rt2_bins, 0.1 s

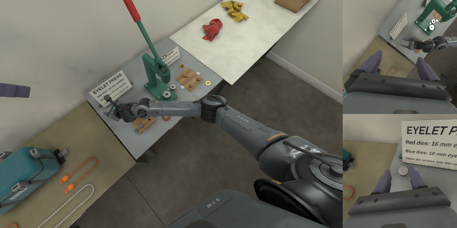R 625 134 86, 65 47 -59, 59 -81 0, 50. L 571 249 470, 29 -31 -91, -72 -69 1, 94. Base. Camera 209 -27 749, 32 -18 -93, -48 -88 0

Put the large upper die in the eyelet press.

0 134 130 122 128 127 127 120 128 128 128 128 128 128 0 128 128 128
